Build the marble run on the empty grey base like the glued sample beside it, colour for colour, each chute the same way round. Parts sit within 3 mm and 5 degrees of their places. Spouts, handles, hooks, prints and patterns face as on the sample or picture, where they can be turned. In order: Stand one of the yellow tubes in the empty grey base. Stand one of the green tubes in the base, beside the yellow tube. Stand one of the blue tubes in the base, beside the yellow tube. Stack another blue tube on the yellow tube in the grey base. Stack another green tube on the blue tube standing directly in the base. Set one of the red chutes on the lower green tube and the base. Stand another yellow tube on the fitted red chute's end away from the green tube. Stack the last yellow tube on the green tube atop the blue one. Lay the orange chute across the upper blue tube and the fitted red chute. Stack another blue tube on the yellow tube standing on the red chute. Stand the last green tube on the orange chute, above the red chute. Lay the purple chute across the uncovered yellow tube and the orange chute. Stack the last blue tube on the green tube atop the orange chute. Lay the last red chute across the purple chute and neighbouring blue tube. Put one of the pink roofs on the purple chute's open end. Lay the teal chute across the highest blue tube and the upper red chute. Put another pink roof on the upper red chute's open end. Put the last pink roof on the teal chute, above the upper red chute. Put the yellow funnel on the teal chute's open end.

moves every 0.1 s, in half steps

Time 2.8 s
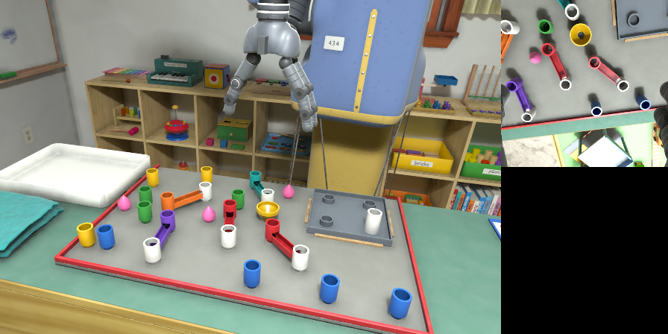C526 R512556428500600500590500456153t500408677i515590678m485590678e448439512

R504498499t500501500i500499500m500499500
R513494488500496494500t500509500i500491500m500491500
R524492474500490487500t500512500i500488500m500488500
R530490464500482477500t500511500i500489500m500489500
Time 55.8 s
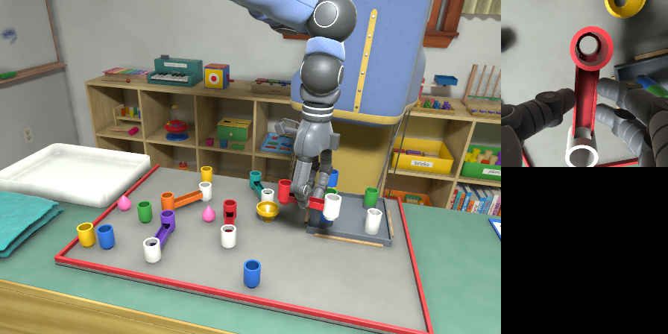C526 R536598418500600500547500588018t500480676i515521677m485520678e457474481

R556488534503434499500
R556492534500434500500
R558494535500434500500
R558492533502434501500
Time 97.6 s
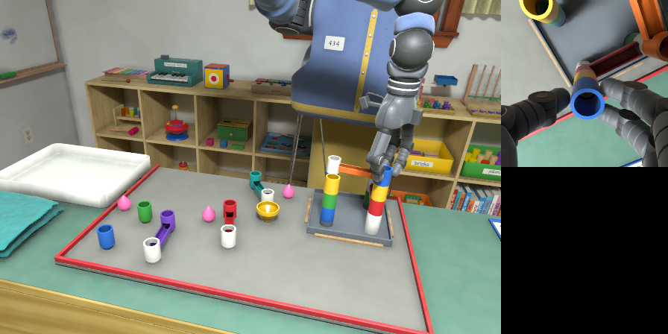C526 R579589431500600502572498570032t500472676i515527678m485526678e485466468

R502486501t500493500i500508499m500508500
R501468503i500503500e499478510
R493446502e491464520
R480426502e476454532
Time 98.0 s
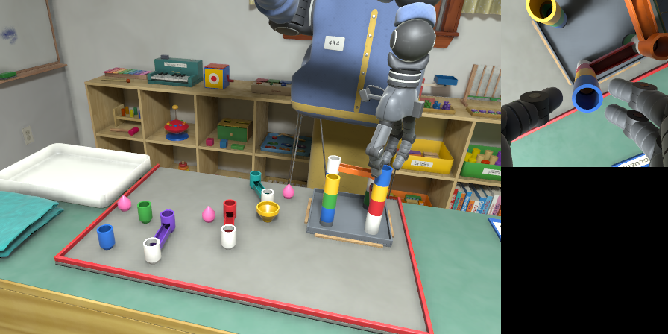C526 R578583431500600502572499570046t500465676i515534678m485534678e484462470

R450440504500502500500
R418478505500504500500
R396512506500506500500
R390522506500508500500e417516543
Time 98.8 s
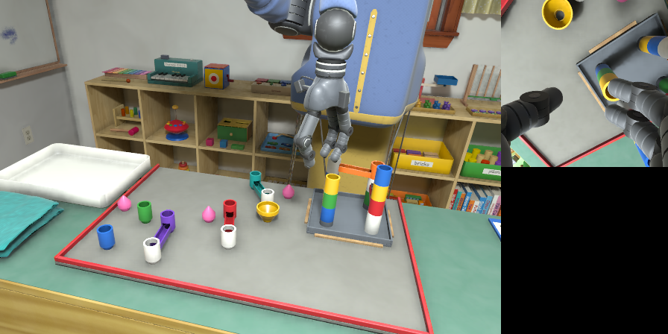C526 R539582434501600501578499563046t500465676i515534678m485534678e453462489

R394524506499510502500e434518551
R394522507499508502500e435520554
R394522507499508502500e437522554
R394522506499508502500e439524555
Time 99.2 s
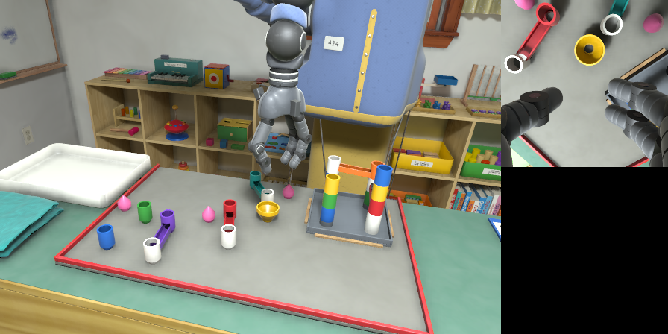C526 R516587435501600501582499558046t500465676i515534678m485534678e439466501

R394522506499508502500e443524554
R396524506499508502500e444524557
R396522508499510502500e449522556
R394522507499510502500e453524556
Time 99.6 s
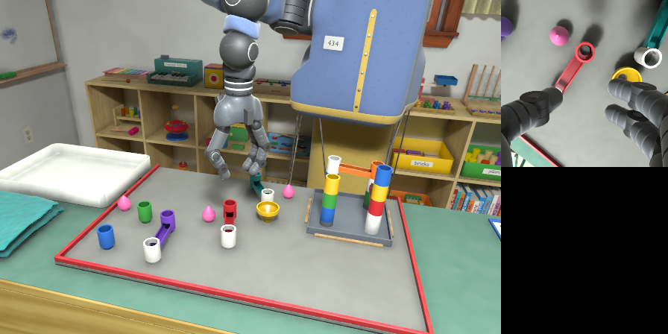C526 R496592436501600501584499554046t500465676i515534678m485534678e428470513

R394522507499508502500e456524554
R396524506499508502500e461522550
R396522506499508502500
R394522506499510502500
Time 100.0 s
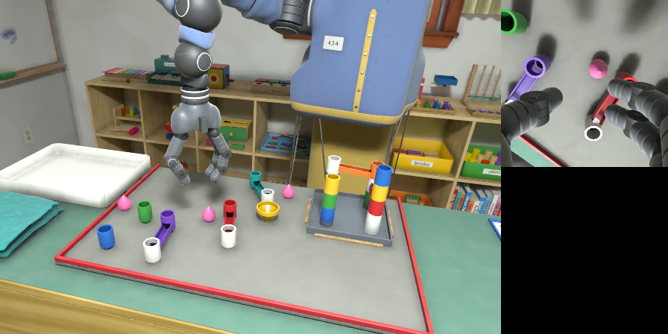C526 R471598438501600500588499547046t500465676i515534678m485534678e419475525

R394522507499510502500
R394520507499508502500e473522541
R401524506499506502500e477520534
R408530504499504502500e479526529
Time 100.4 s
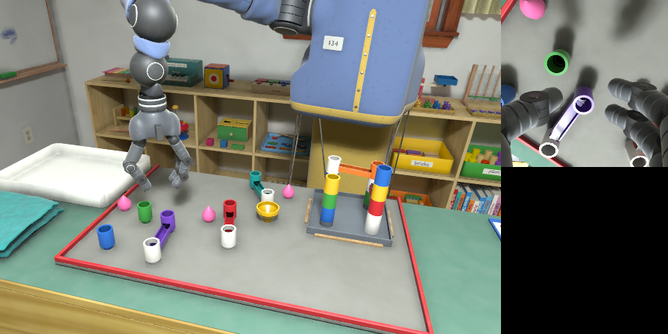C526 R450603439501600501591499542046t500465676i515534678m485534678e413479534

R433538504e487526514
R467540503499502502500
R493528502
hold
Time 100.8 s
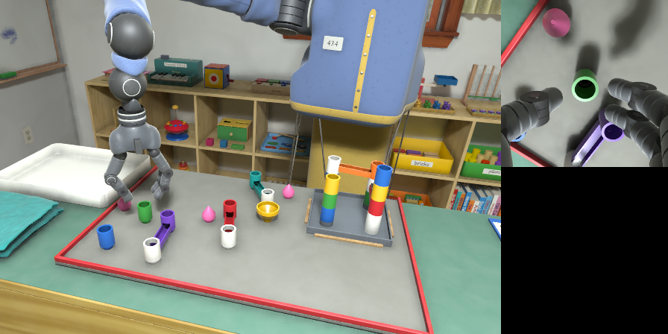C526 R438612440501600501591499541046t500465676i515534678m485534678e411484536

R504498501
hold
Ri500499500
R504506501t500504501i500495500m500496501
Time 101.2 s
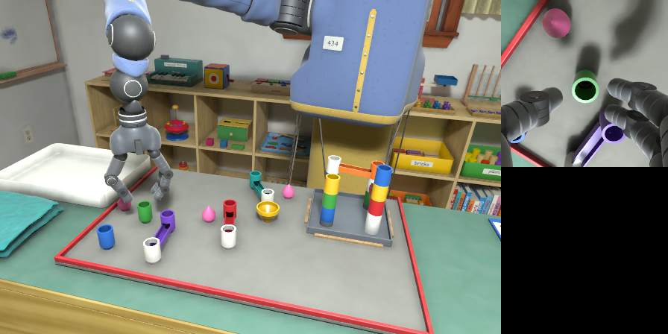C526 R438612440500600500591500541046t500465676i515534678m485534678e411484536

R504520501
R504532501t500504500i500495500m500495500
R502536501t500505500i500495500m500494500
R502528501t500506500i500495500m500494500
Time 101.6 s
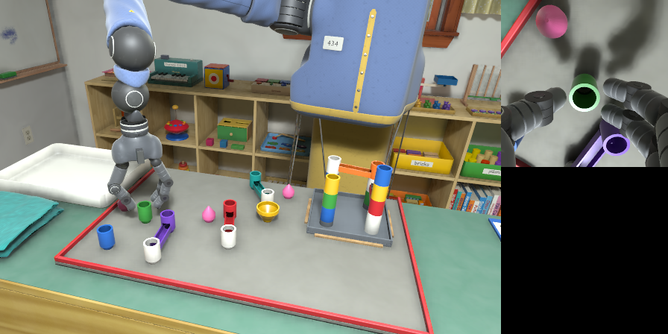C526 R439618440500600501591500541038t500469677i515529678m485530678e411488534

R504518501i500495500m500495500
R504508501t500505500i500495500m500494500
Rt500505500i500495500m500494500
Rt500501500i500499500m500499500
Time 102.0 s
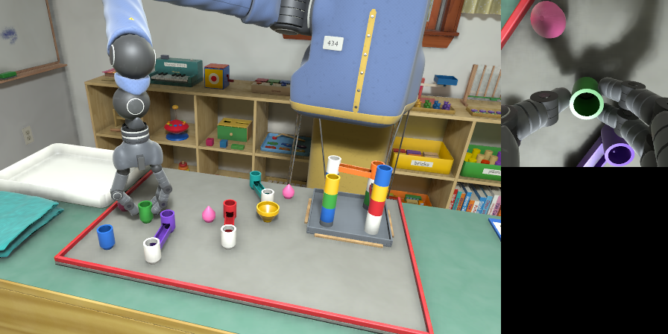C526 R439621440500600500591500541026t500475677i515523679m485523679e411489534

Rt500511496i500492497m500492497
Rt500520491i500485494m500485494
R502486501t500526488i500480492m500480492
R504466501e501486504
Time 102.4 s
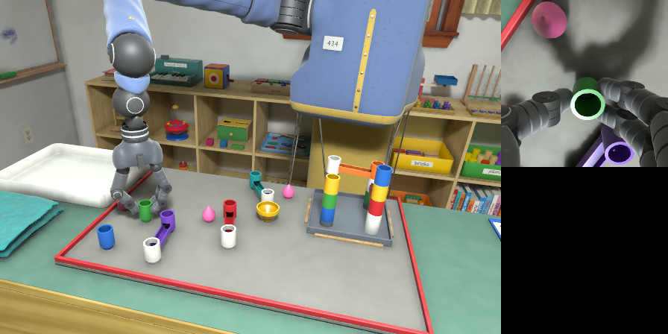C526 R438620440500600500591500541022t500478676i515522678m485522678e411489534

R522446503i500480493m500480493e504470506
R551436507t500524490
R581438511
R599450513
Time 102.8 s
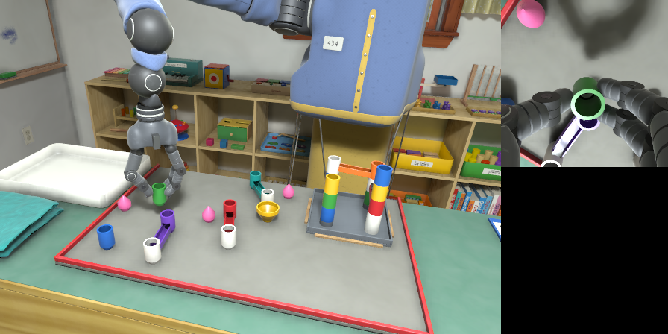C526 R450608441500600500591500541022t500478676i515522678m485522678e412482535

R607462514e517480474
R609470515e519482469
R612470514e521486465
R611470515e524484462
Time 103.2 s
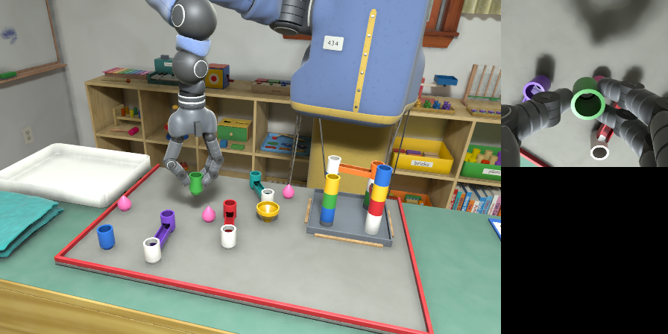C526 R473602444499600500591501541022t500478676i515522678m485522678e416478528

R613470516e527482459
R613470516e530484457
R614470514e534486452
R612470514e536484451
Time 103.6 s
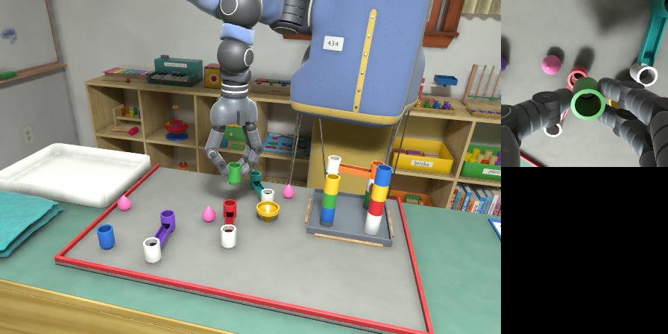C526 R496596447499600500591501541022t500478676i515522678m485522678e423473518

R612470514501500496500e541482451
R611472515e542484451
R611472515e546484448
R611472515e551484446
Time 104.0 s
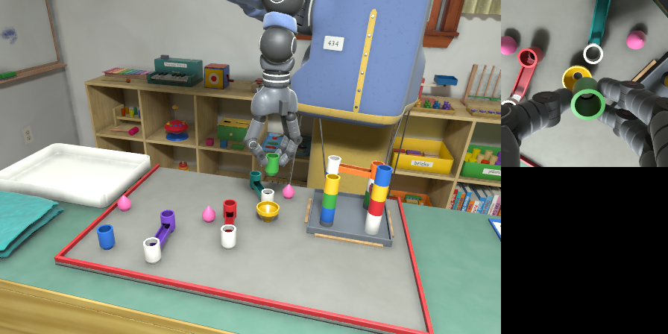C526 R519590450500600500591500541022t500478676i515522678m485522678e434468507

R611470515e555482445
R613470516e559482446
R611470515e563482448
R611472515e567484447
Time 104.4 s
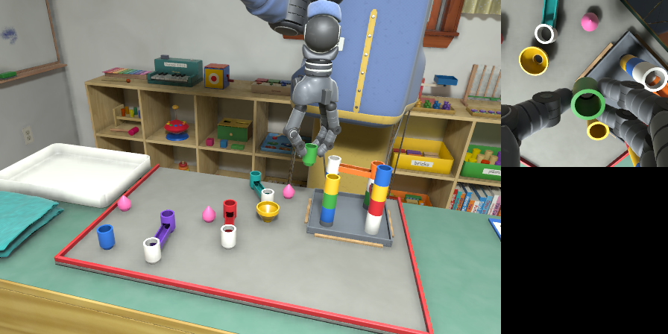C526 R542584453500600500591500541022t500478676i515522678m485522678e448463494

R611470515e569484448
R611470515e572484451
R611472515e576484452
R611474515503500499500e580486454
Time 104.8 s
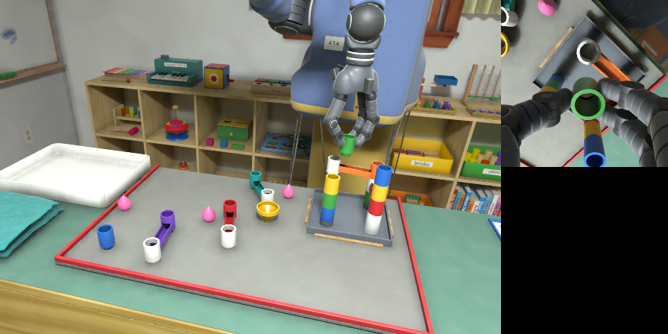C526 R566579456500600500591500541022t500478676i515522678m485522678e465458483

R609478515e579490456
R605488515501500498500e578496459
R582504514
R546522508
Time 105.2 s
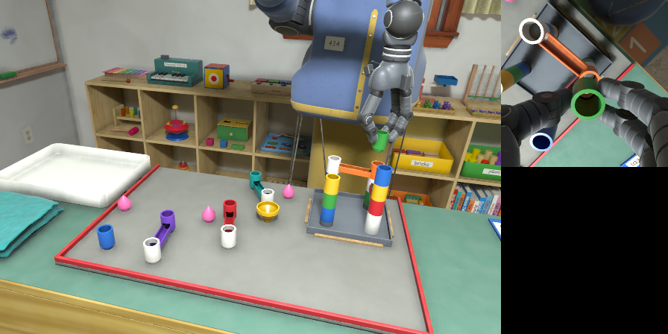C526 R585578458500600501591499541022t500478676i515522678m485522678e483456474

R518524502
R504512501
hold
hold
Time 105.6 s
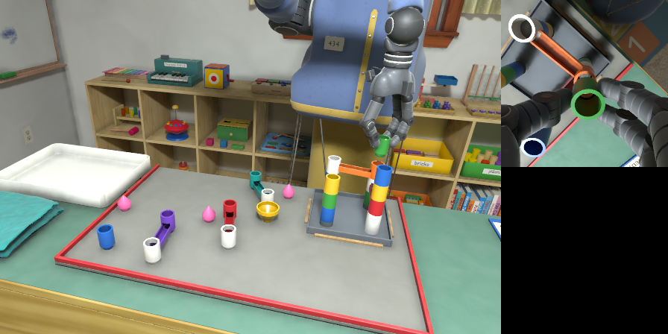C526 R585581458501600501591499541022t500478676i515522678m485522678e484459472

R504500501
R503506499501500498500
R501514498501500496500
R498518499t500523491i500480492m500480492
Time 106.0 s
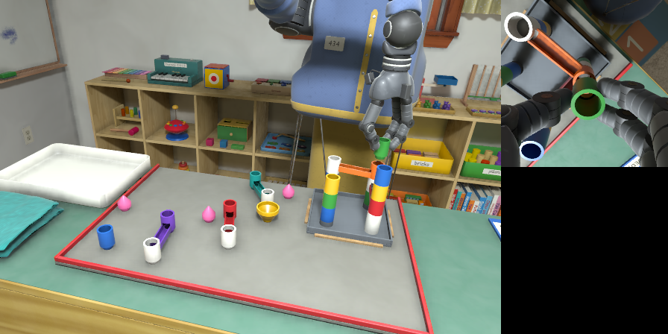C526 R585583458503600502591497540022t500478676i515522678m485522678e483461471

R500518500501500498500
R504516501
R504516501
R504516501
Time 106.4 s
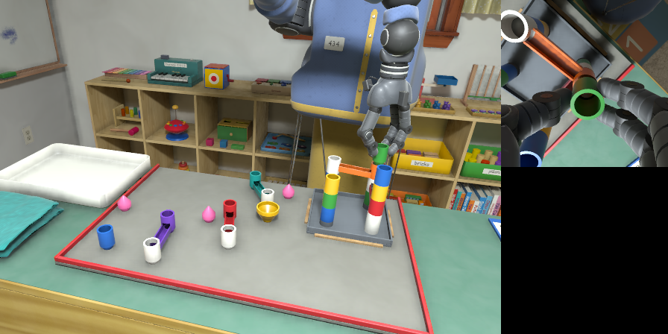C526 R585587458503600502591496540022t500477676i515522677m485522678e482464470

R501516503
R501518503
R501522503
hold
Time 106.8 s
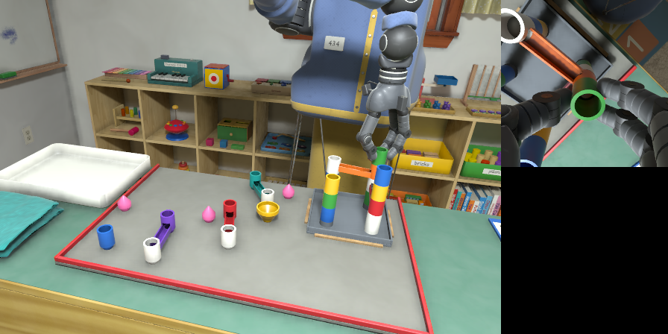C526 R585589458503600502591496541022t500478676i515522677m485522677e482466469

R502512501t500524489i500481493m500481493
Re499506497
hold
hold
R501504503t500518493i500485495m500485495
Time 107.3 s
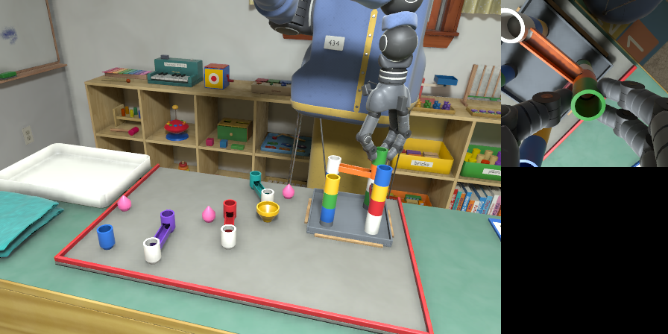C526 R585589458503600502591496541022t500478675i515522677m485522677e482466469

R501498503t500506498i500495499m500495499
R502498501t500499500i500501500m500501500
Rt500498500i500502500m500502500
Rt500497500i500503500m500503500
Rt500497500i500504500m500504500
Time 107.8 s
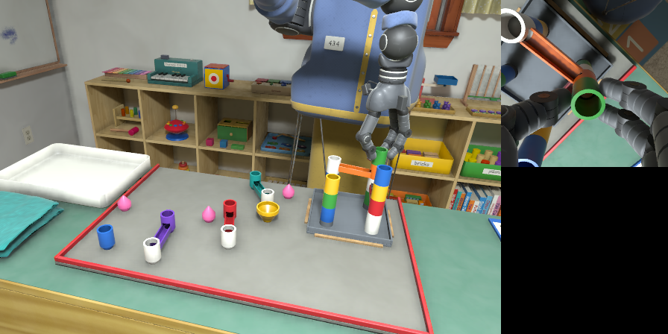C526 R585589458503600502591496541027t500475676i515525678m485525678e482465469

Rt500490501i500509500m500510500
R504498501t500492501i500509500
R504494501t500497501i500503500m500503500
R502478501
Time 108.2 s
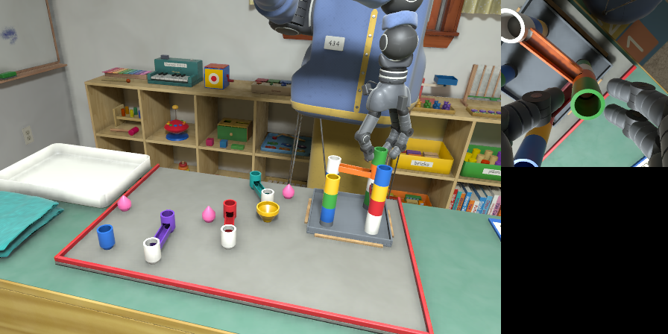C526 R585589458503600502591496541044t500467676i515533678m485533678e482465469

R500458500t500501500
R488436498
R471428492m500499500e465456541
R441458481502504501500e442474544
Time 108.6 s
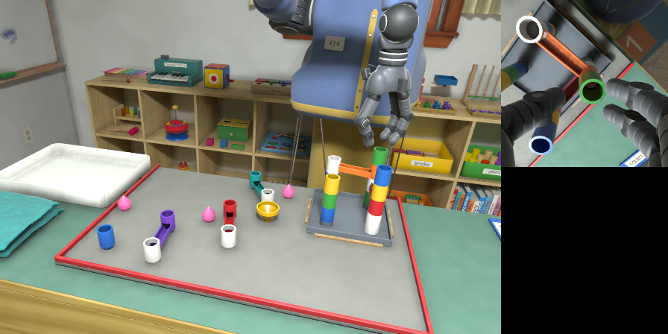C526 R582577457503600502591496541041t500468676i515531678m485531678e478458475

R415494470502508501500
R400518465500510500500
R399524467499512502500
R400524470499514504500
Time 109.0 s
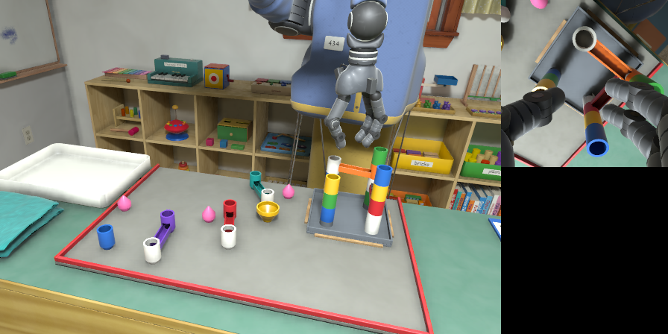C526 R562579451504600502594496534040t500468676i515531678m485531678e462460484

R403522468499514504500e433518540
R403522468499514502500e437518542
R403522468499512502500e439520542
R400524470499512504500e441524541
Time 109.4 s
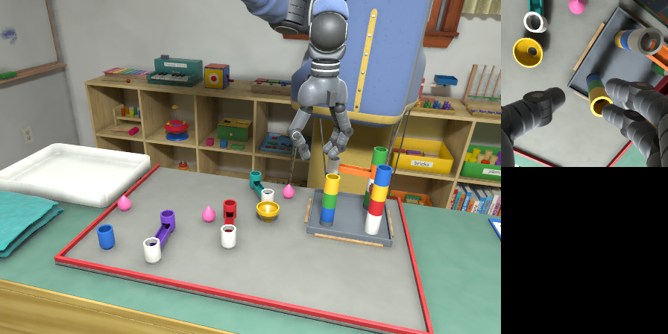C526 R541584444503600502597496525040t500468676i515531678m485531678e449464492

R399524467499514504500e446524540
R401522468499514502500e448526539
R403522468499512502500e453524537
R403522468497512503500e458522536
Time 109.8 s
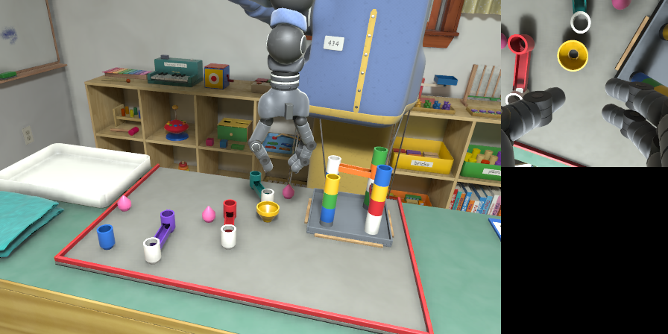C526 R519589437503600502599497515040t500468676i515531678m485531678e438469501

R403522468497514503500e463522534
R401522468499514504500e466520531
R401522468499512502500
R401522468499512502500
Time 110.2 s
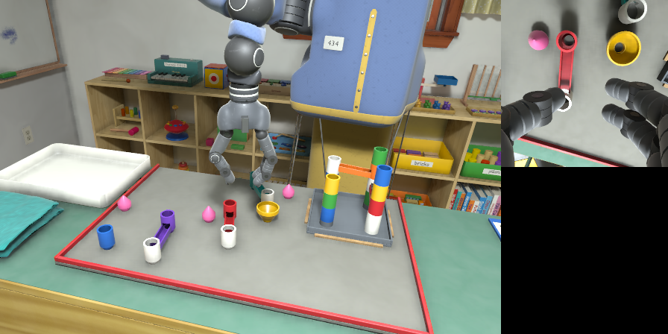C526 R497595430502600501600498506040t500468676i515531678m485531678e430473508

R403522468499514504500
R403522468499514504500
R403522468499512504500e482520515
R400522470499512504500e485518514
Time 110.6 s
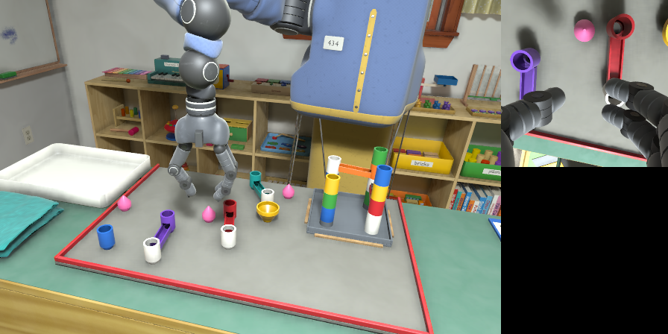C526 R476600424501600501600499496040t500468676i515531678m485531678e425478512

R403524468499512504500e489520507
R411530471497508501500e491526501
R426534476497506501500
R456536487
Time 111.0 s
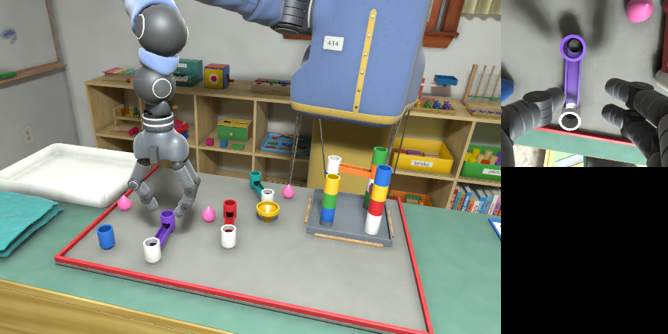C526 R456607417501600500599499490040t500468676i515531678m485531678e423482513

R483534494
R500520500
R502504501499500502500
R504496501
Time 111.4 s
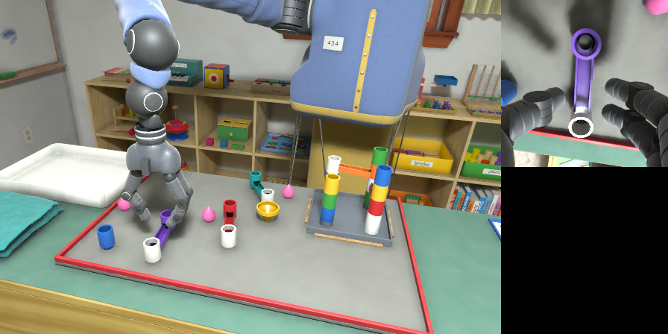C526 R454612417500600500599500489040t500468676i515531678m485530678e423485513

hold
hold
R502500501t500501500
R502516501t500505500i500496500m500495500
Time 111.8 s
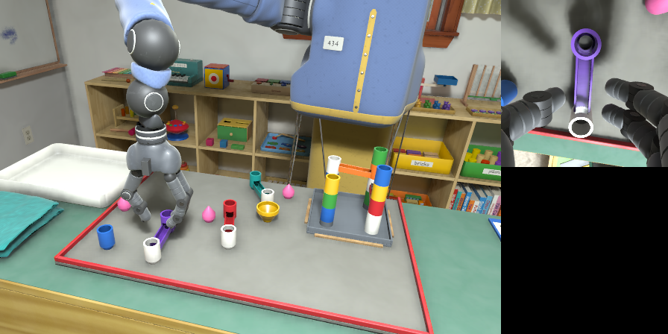C526 R454612417500600500599500489040t500468676i515531678m485530678e423486513

R502536501
R502548501t500505500i500496500
R504548501t500505500i500496500m500495500
R504534501t500505500i500496500m500495500
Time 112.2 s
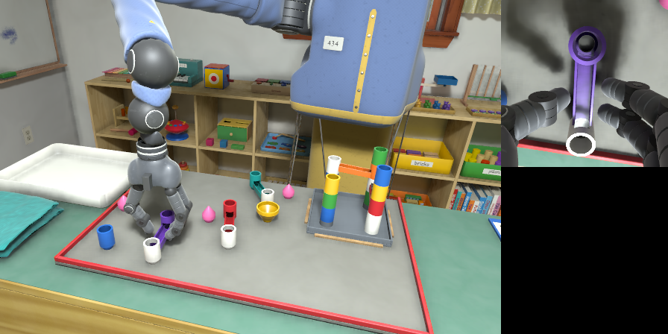C526 R454622416500600500599500489030t500474676i515526678m485525678e423491511

R503520503t500505500i500496500e503512492
R502506501t500505500i500496500m500495500e501506496
Rt500505500i500496500m500500501e501506496
Rt500499500i500496500m500501500
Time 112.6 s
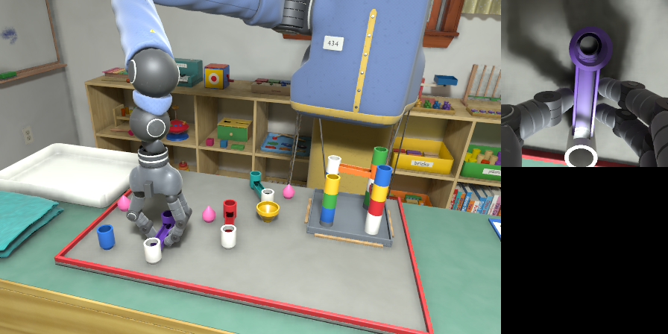C526 R454625417500600500599500489022t500479677i515523678m485522678e423492510

Rt500505498i500497499m500495498
R504496501t500514494i500490496m500487495
R504480501t500524490i500484494m500480493
R509460503t500526488i500482493m500480492
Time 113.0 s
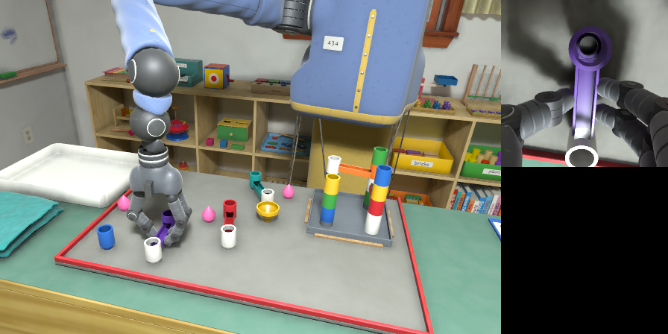C526 R454624417500600500599500489019t500480676i515521677m485521678e423492510

R536446513i500482493
R564442524t500524489m500480492
R585446530500502500500e510472497
R594452533500504500500e510474495
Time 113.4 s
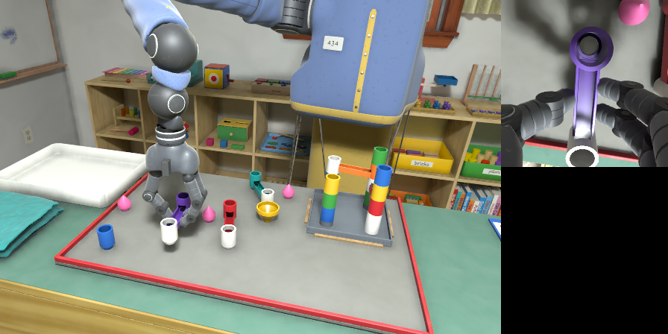C526 R465613420500600499599500489018t500481676i515521677m485521678e423486512

R598458534503504499500e512480489
R598458534503504499500e515480486
R600458535501504498500
R601460537501504498500
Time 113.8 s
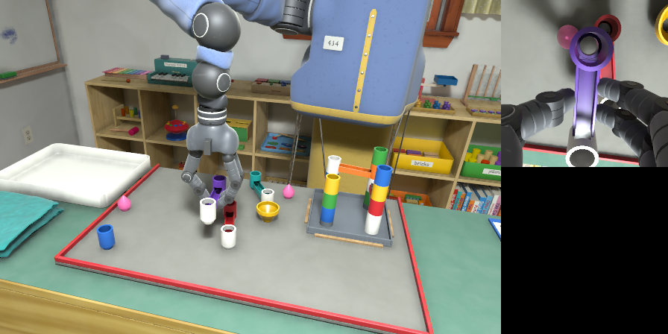C526 R485604428500600499599500486018t500481676i515521677m485521678e426480510

R602460536501506498500
R601460533e526480475
R601460533503504499500e528476474
R600458535503504499500e533472471
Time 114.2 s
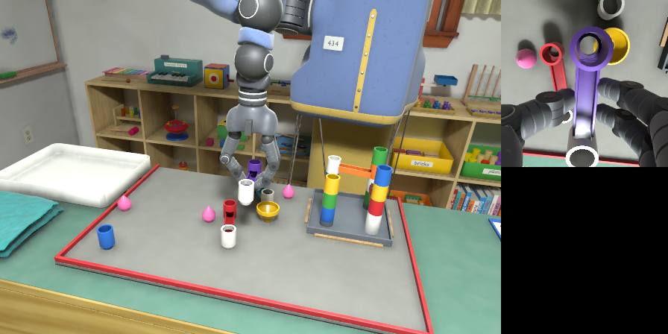C526 R506596435500600499598500482018t500481676i515521677m485521678e432475505

R602460536501504498500e545446473
R600458535501504498500e549440475
R602458536501506498500e545458473
R599460537e542474470
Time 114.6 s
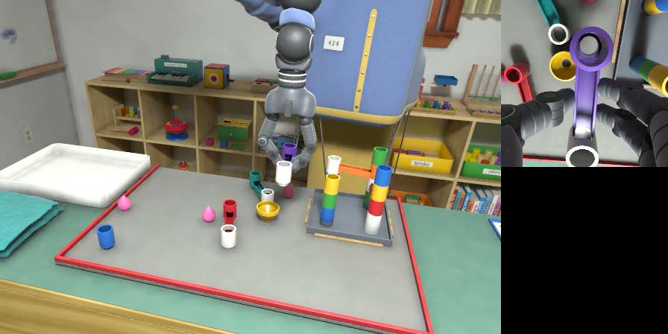C526 R527588442501600499598499479018t500481676i515521677m485521678e443464498

R600462535501504496500e545478469
R600462535501504496500
R598470534
R591482532501502498500
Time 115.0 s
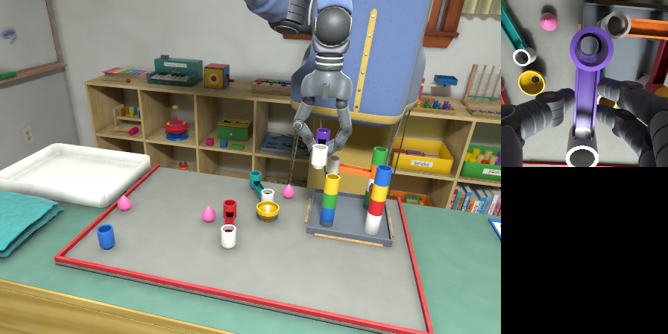C526 R548581449502600499597498476018t500481676i515521677m485521678e453459491

R562506522
R530524511
R509520503
hold
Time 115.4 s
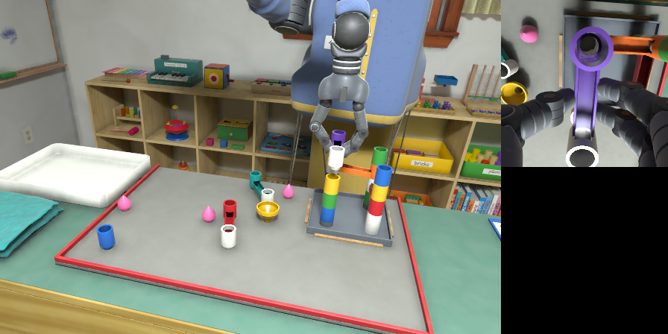C526 R556584452502600500597498476018t500481676i515521677m485521678e458461486

R504498501500500500500
hold
hold
R502504501e502500501
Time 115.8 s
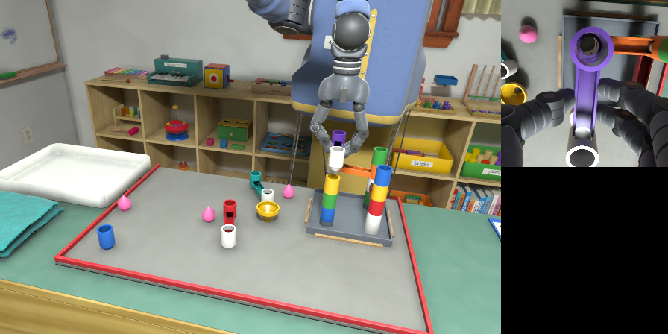C526 R556584452502600500597498476018t500481676i515521677m485521678e459461485

R499512502501498503500
R501516503
R502518501
R502516501499500502500
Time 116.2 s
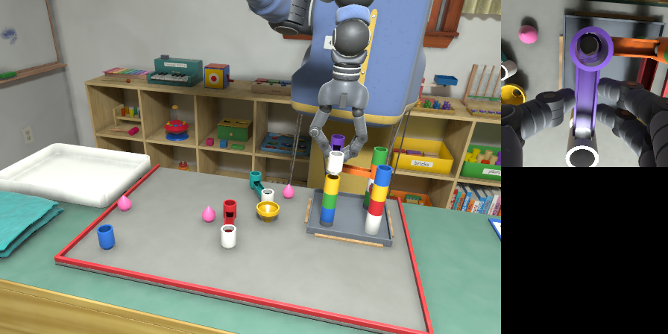C526 R556587452501600500597499476018t500481676i515521677m485521678e460462484

R502514501
R504516501
R501520503
R501522503
